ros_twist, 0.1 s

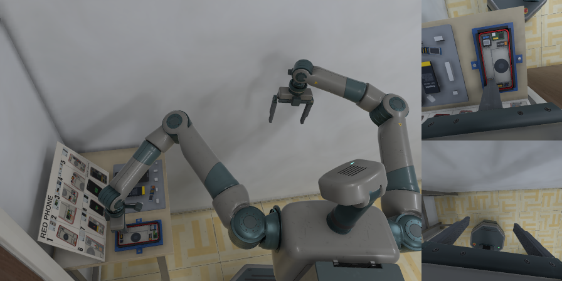R 618 21 289, 0 0 -100, 0 -100 0, 128. L 203 693 32, 0 1 -100, -98 -19 -1, 0. Base. Camera -321 378 1225, 65 -2 -76, 2 -100 4

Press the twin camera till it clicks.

right_twist: {linear: {x: 0.000, y: 0.000, z: 0.000}, angular: {x: 0.00, y: 0.00, z: 0.00}}
right_gripper: {position: 0.128}
left_twist: {linear: {x: 0.000, y: 0.000, z: 0.034}, angular: {x: 0.00, y: 0.00, z: 0.00}}
left_gripper: {position: 0.000}
cmd_vel: {linear: {x: 0.000, y: 0.000}, angular: {z: 0.00}}
